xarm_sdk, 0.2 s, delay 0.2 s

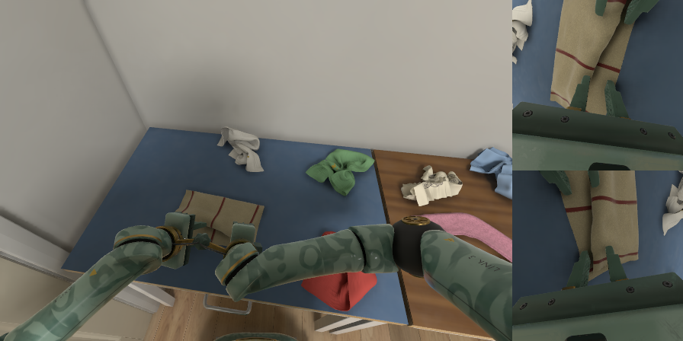R 366 45 806, 59 11 -80, 80 -14 58, 27. L 384 146 806, 52 -29 -80, -81 13 -57, 26. Base. Head 0 52. Camera 135 0 1383, 62 0 -79, 0 -100 0
right.set_servo_cartesian([366.4, 45.3, 805.9, 144.2, -10.1, 87.1])
right.set_gripper_position(209)
left.set_servo_cartesian([383.9, 146.1, 805.5, -144.7, -9.6, -106.0])
left.set_gripper_position(198)
base.move(0.0, 0.0, 0.0)
head.move(0.1, 52.0)

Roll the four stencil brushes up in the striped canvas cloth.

right.set_servo_cartesian([357.5, 47.4, 802.5, 147.4, -10.4, 86.5])
right.set_gripper_position(213)
left.set_servo_cartesian([375.7, 147.2, 802.0, -148.0, -9.8, -105.4])
left.set_gripper_position(200)
base.move(0.0, -0.1, 0.0)
